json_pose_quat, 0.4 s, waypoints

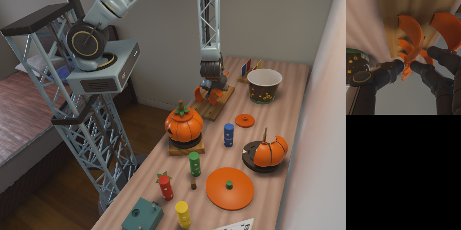R 557 216 151, 12 63 -76, -88 42 21, 10, tips 0 -11 175, 30 51 178, 0 23 178, -30 50 178. Base. Camera 510 -794 818, -17 75 -64, 99 10 -14
{"arm": {"position": [0.557, 0.216, 0.151], "rotation": [0.226, -0.471, 0.812, 0.258], "gripper": 0.010, "thumb": [0.000, -0.011, 0.175], "index": [0.030, 0.051, 0.178], "middle": [0.000, 0.023, 0.178], "ring": [-0.030, 0.050, 0.178]}, "base": [0.000, 0.000, 0.000]}

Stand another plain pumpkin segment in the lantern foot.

{"arm": {"position": [0.556, 0.216, 0.150], "rotation": [0.226, -0.472, 0.813, 0.257], "gripper": 0.002, "thumb": [0.000, -0.010, 0.174], "index": [0.030, 0.051, 0.179], "middle": [0.000, 0.011, 0.174]}}
